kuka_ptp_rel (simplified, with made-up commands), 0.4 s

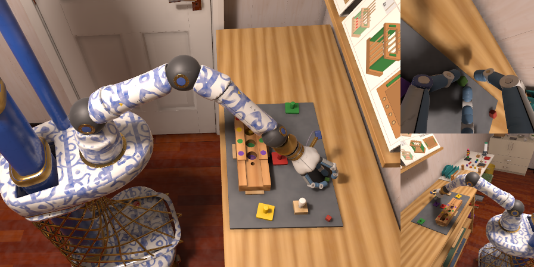R joints 14 58 -17 78 -72 -3 150, 723 -336 33, 62 -41 -67, -20 -91 37, 27, tips 0 -22 146, 18 11 145, -18 11 145. Torso joints 534. Base. Camera 203 -817 1093, 14 59 -79, 95 -31 -6

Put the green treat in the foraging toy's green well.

PTP_REL {A1 0.61, A2 0.34, A3 0.90, A4 -0.55, A5 0.96, A6 0.46, A7 -1.47}
GRIP(28.9)
SET_thumb({thumb_x 0.0, thumb_y -0.5, thumb_z 1.1})
SET_index({index_x 2.0, index_y 0.5, index_z 1.5})
SET_middle({middle_x -1.6, middle_y 0.5, middle_z 1.5})
